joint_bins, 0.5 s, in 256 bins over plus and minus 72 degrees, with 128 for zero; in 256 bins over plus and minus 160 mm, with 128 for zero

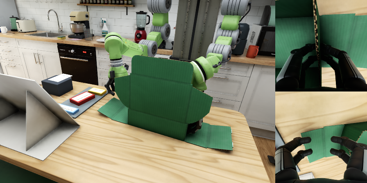R joints 9 -15 62 62 136 140 33, 490 -225 921, 4 15 -99, 4 99 16, 47, tips 18 -31 130, 18 31 131, -18 31 131, -18 -32 131. L joints -9 1 58 38 139 122 55, 541 122 875, -2 0 -100, 4 100 0, 0, tips 19 1 144, 18 -12 144, -18 -9 143, -18 5 142. Torso joints 764. Base. Camera 1143 163 1309, -82 -37 -44, -43 90 3

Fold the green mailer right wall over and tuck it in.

139 149 106 114 146 112 128 95 128 128 128 128 128 128 128 128 128 128 128 128 128 128 128 128 128 128 128 0 128 128 128 128 128 128 128 128 128 128 128 128 128 128 128 128
